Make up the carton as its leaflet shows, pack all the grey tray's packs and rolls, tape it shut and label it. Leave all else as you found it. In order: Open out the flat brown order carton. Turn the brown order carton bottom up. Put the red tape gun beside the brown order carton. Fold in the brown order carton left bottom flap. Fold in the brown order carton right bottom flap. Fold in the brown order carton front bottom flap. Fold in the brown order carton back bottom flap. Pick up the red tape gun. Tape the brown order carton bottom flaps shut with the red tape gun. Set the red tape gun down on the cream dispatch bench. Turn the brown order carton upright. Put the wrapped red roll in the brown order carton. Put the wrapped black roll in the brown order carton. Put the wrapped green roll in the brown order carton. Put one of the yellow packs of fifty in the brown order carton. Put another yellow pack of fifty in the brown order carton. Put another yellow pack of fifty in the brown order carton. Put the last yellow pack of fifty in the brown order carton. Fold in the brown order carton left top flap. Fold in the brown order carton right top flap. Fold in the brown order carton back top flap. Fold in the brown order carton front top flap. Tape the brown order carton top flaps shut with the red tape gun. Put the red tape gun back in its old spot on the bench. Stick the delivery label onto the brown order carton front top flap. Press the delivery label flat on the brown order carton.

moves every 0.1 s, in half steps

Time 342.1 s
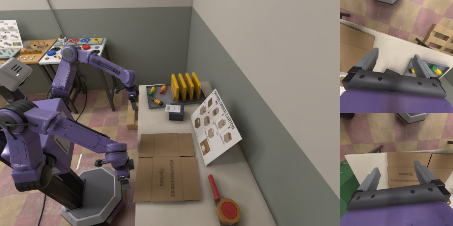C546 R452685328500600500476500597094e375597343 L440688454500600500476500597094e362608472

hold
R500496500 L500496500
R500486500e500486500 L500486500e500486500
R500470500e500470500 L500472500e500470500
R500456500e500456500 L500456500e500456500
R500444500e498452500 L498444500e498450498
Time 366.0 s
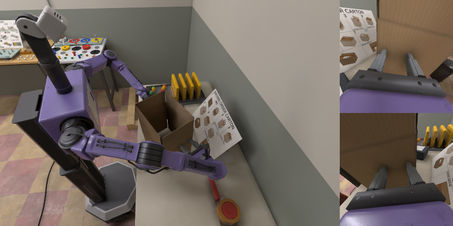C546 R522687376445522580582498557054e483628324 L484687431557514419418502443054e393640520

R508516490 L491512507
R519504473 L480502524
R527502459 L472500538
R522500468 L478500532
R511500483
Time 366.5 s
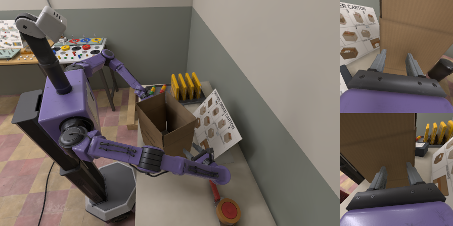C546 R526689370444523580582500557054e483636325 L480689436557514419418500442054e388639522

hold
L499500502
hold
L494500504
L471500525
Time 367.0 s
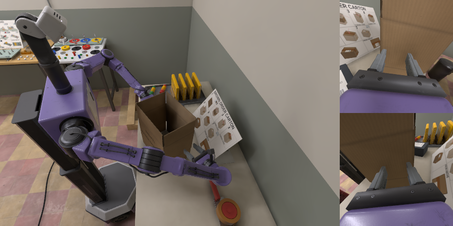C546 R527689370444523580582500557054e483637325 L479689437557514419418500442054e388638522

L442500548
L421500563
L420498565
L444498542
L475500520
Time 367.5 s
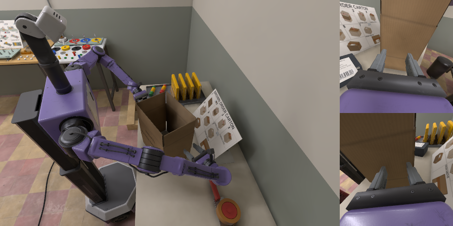C546 R526688370444523580582500557054e483637325 L465689449558514419419500442054e371634526

hold
hold
hold
hold
hold
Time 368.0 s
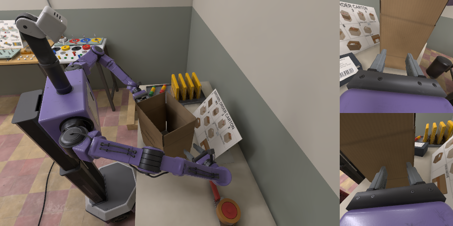C546 R527689370444523580582500557054e483637325 L464689450557514419418500442054e371634526

hold
L502500501
hold
L499500502
hold
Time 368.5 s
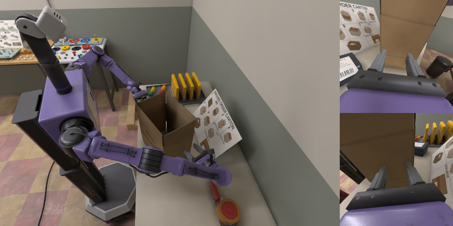C546 R527689370444523580582500557054e483637325 L464689450557514419418500442054e371634526

hold
hold
B504500500
B516500500
B528500500
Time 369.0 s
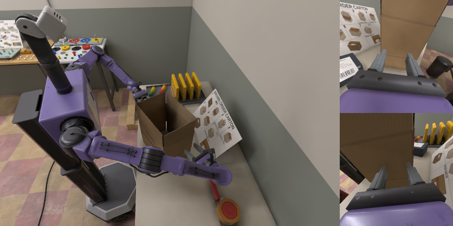C546 R528688370445523580582500557054e485637326 L466688450557514419418501442054e373634527

B531500501
B521500501
hold
hold
hold
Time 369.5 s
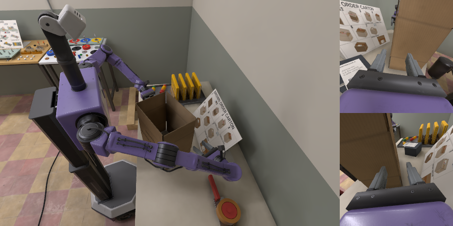C546 R539689375444522580582501557054e494637329 L476689455557514419418500442054e381634530

hold
hold
hold
hold
hold
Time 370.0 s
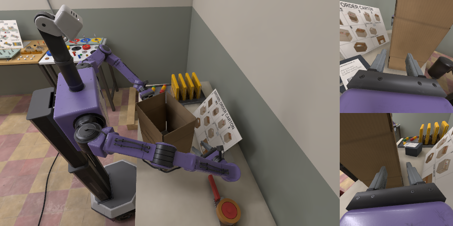C546 R538689374444523580582501557054e493637329 L476689455557514419418500442054e381634530

hold
hold
hold
R510496474473502502506
R513488445447504503500
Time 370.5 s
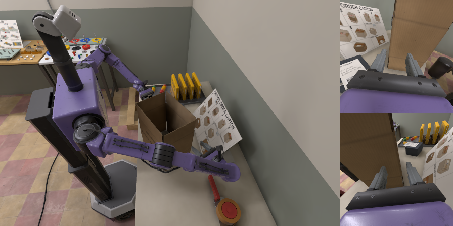C546 R538689373444526579582503557060e494636329 L475689454557514419418500442054e381634530

R516478429429504500500
R514480428427504494500
R521492431426508490500
R528508429425512487500
R534528425427514484500
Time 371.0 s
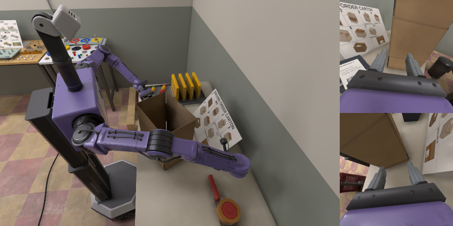C546 R542686357451567555586529542060e492616329 L475689454557514419418500442054e381634530

R538542422430516481500
R545560421433516473500
R551574417434514467500
R558590414437508459500
R562598411441500455500
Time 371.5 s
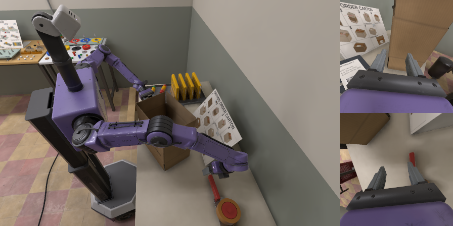C546 R553700338473595515596524515060e493611339 L475689454557514419418500442054e381634530

R564598409447490451500e510530556
R560588414450484452500
R540558443466486467500
R520528476
hold
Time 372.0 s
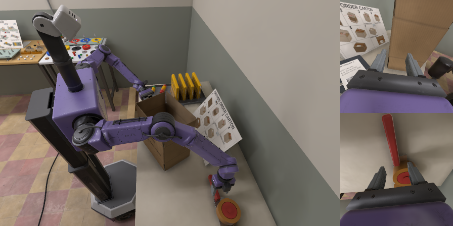C546 R564716322502599483598501519060e494617348 L475689454557514419418500442054e381634530

hold
hold
hold
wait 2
R498502499
R498504499
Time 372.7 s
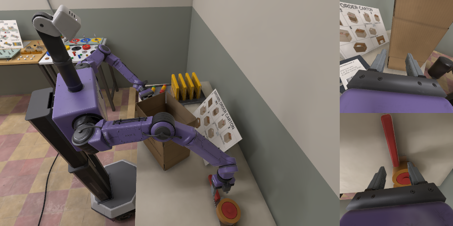C546 R564717322503598483598501519060e494617348 L475689454557514419418500442054e381634530

hold
hold
hold
R497528497501502498500
R496556494
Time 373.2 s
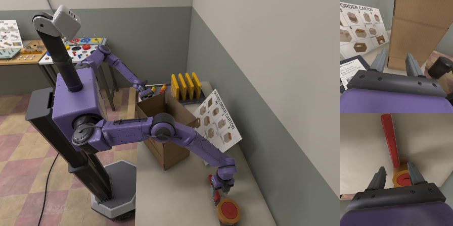C546 R563720321503598483598500518060e494618348 L475689454557514419418500442054e381634530

R496574494
R501572498
R500558500
R499544502
R499526502
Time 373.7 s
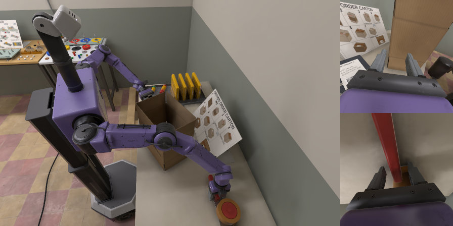C546 R563734321503598483598500518060e495630346 L475689454557514419418500442054e381634530

R500514500
R500506500
hold
R500500500
R500500500500500500460
R500500500500500500460
R500500500500500500460
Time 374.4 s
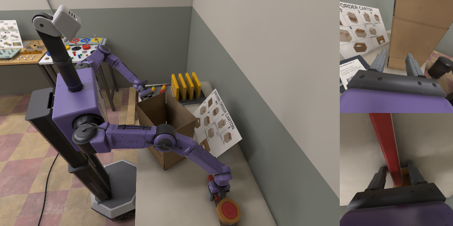C546 R563735321503599483598500518060e495632346 L475689454557514419418500442054e381634530

hold
R500500500500500500460
R500500500500500500472
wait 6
R501498498
hold
hold
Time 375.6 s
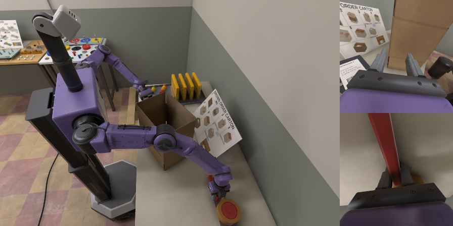C546 R564735321503599483598500518026e495632346 L475689454557514419418500442054e381634530

hold
hold
R497488501
R497476501498500499500
R499466502
R499462502
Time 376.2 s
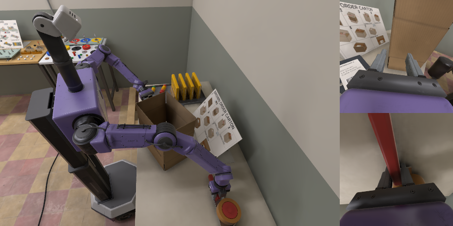C546 R563732321503599483598500518026e495629346 L475689454557514419418500442054e381634530

R499450502
R500442500
R500434500
R498430499
R500420500
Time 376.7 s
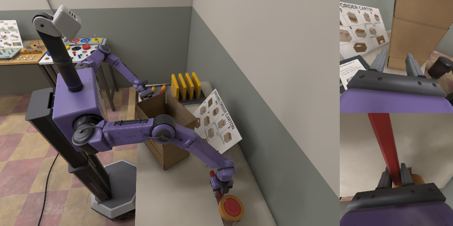C546 R563720321503599483598500518026e494618347 L475689454557514419418500442054e381634530

R499410502
R500404500
R498408499
R498436499
hold
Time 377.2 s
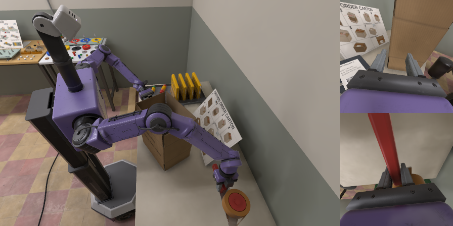C546 R563701321503599483598500518026e491605348 L475689454557514419418500442054e381634530

hold
hold
hold
B499500499
B491500492
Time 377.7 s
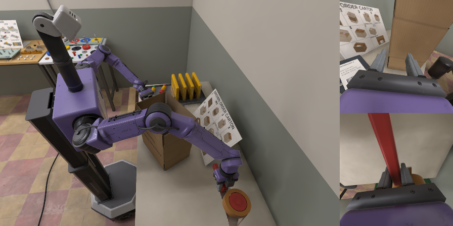C546 R563700321503599483598500518026e490604348 L475689454557514419418500442054e381634530

R498494499496500499500 B478500479
B463501464
R489490489 L490494492 B451502453
B444503447
L493496496 B443503447
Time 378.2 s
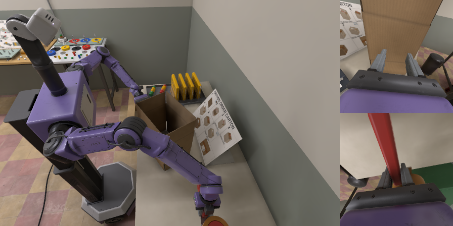C546 R532700290500598482600500505026e464604328 L463689434546514412411500454054e380634523

B447502452
B456502462
B470501473
B486500487
R509502505498500500500 L505504505
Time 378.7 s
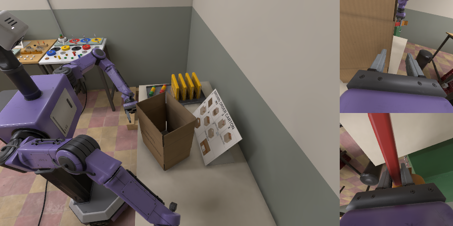C546 R497699266499598483600499492026e436604312 L447688418534514407406501465054e377634516

hold
hold
hold
hold
hold
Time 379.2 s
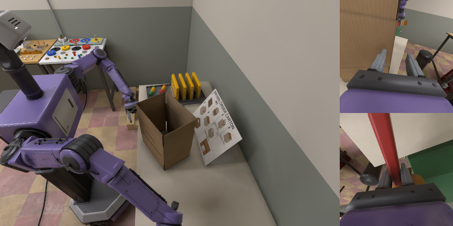C546 R499700267499598483600500492026e436604312 L448689419534514407406500465054e377634516

hold
hold
hold
L498498500
R498494500
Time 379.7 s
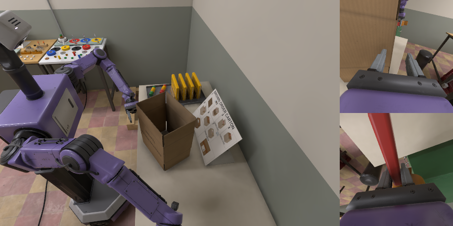C546 R499700267499598483600500492026e436604312 L448689418534514407406500465054e377634516

R500502518500504502500 L505484511498494502540
R505514561501512508500 L526444533489476507500
R508526604503520512500 L543406558483460510500
R509530628503526512500 L554384573479452510500
R508532634503530510500 L553382579479454508500
